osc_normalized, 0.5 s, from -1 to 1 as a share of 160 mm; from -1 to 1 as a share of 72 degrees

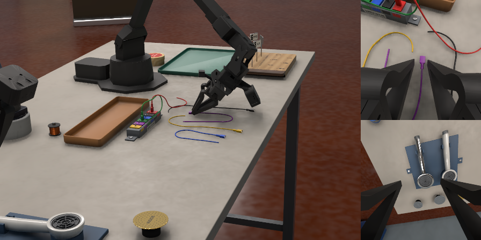R 395 -469 199, -1 1 -100, 1 100 1, 66. L 365 299 11, -58 -25 -78, -39 92 0, 22. Camera 1020 -1024 542, -44 83 -35, 89 46 -3

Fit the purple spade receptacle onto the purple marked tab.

[0.000, 0.000, 0.000, 0.000, 0.000, 0.000, -1.00, -0.008, 0.002, 0.048, -0.003, 0.004, -0.003, 0.34]
